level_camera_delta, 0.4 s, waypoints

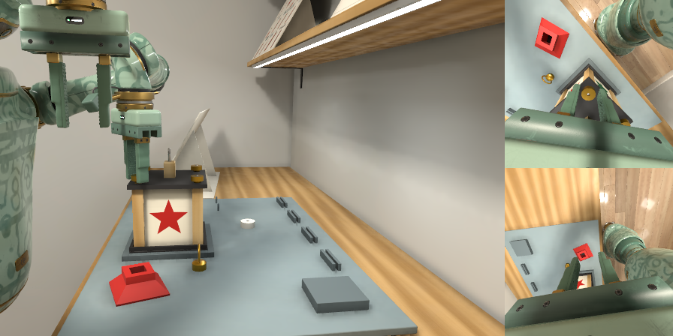R -201 31 478, 0 100 0, -96 0 -26, 35. L -212 151 726, 0 100 -1, -66 0 75, 33. Base. Camera 322, 0 18 98, 100 -2 0

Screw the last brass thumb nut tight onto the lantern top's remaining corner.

R500500501 L500500501500399501500 B500500500
